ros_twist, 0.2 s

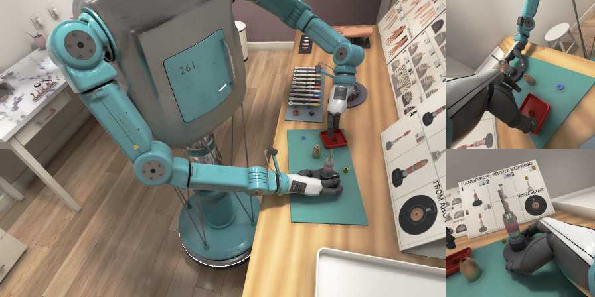R 439 127 21, 1 86 -51, 99 4 10, 67, tips 17 14 125, 22 91 128, 5 101 126. L 368 290 73, 0 0 -100, -43 90 0, 46, tips 15 -4 123, 15 -87 123, 6 -43 74. Base. Camera 663 -383 719, -56 42 -71, 70 70 -14

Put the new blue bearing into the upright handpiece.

right_twist: {linear: {x: 0.000, y: 0.000, z: 0.000}, angular: {x: 0.00, y: 0.00, z: 0.00}}
right_gripper: {position: 0.052}
right_thumb: {thumb_x: 0.000, thumb_y: 0.000, thumb_z: 0.000}
right_index: {index_x: 0.000, index_y: 0.000, index_z: 0.000}
right_middle: {middle_x: 0.000, middle_y: 0.000, middle_z: 0.000}
left_twist: {linear: {x: -0.066, y: -0.041, z: -0.037}, angular: {x: 0.01, y: -0.01, z: -0.03}}
left_gripper: {position: 0.032}
left_thumb: {thumb_x: 0.007, thumb_y: -0.042, thumb_z: -0.060}
left_index: {index_x: 0.007, index_y: 0.047, index_z: -0.058}
left_middle: {middle_x: 0.000, middle_y: 0.000, middle_z: 0.000}
cmd_vel: {linear: {x: 0.000, y: 0.000}, angular: {z: 0.00}}
